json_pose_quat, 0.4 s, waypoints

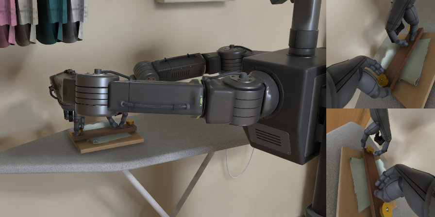R 584 168 926, 0 1 -100, 87 49 0, 6, tips 12 29 103, 20 48 104, 5 48 104, -8 36 49, -18 35 44. L 623 292 932, 0 0 -100, -77 64 0, 40, tips 12 -13 104, 20 -65 105, 5 -66 105, -8 -34 54, -18 -32 49. Base. Camera -429 895 1405, 70 -64 -32, -68 -74 0
{"right": {"position": [0.584, 0.168, 0.926], "rotation": [0.001, -0.504, -0.864, -0.003], "gripper": 0.006, "thumb": [0.012, 0.029, 0.103], "index": [0.020, 0.048, 0.104], "middle": [0.005, 0.048, 0.104], "ring": [-0.008, 0.036, 0.049], "little": [-0.018, 0.035, 0.044]}, "left": {"position": [0.623, 0.292, 0.932], "rotation": [0.000, 0.425, -0.905, -0.001], "gripper": 0.040, "thumb": [0.012, -0.013, 0.104], "index": [0.020, -0.065, 0.105], "middle": [0.005, -0.066, 0.105], "ring": [-0.008, -0.034, 0.054], "little": [-0.018, -0.032, 0.049]}, "base": [0.000, 0.000, 0.000]}

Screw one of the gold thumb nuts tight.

{"right": {"position": [0.586, 0.168, 0.915], "rotation": [0.000, -0.505, -0.863, -0.001], "gripper": 0.000, "thumb": [0.013, 0.034, 0.103], "index": [0.020, 0.047, 0.104], "ring": [-0.008, 0.035, 0.048]}, "left": {"position": [0.643, 0.289, 0.935], "rotation": [-0.029, 0.464, -0.883, 0.059], "thumb": [0.013, -0.013, 0.104], "index": [0.020, -0.066, 0.105], "ring": [-0.008, -0.034, 0.055], "little": [-0.018, -0.032, 0.050]}}
